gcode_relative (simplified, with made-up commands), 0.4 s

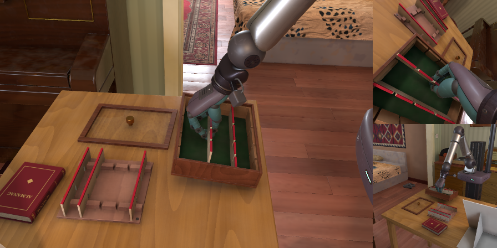R 473 -64 63, -21 -17 -96, 97 12 -23, 0, tips 14 43 123, 23 51 125, 7 51 125, -10 43 56, -22 42 51. Camera 392 621 589, 16 -79 -59, -98 -21 1

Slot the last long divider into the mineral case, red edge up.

G91 G1 X0.6 Y0.7 Z-7.3 A1.6 B-2.4 C-0.1 S0.0
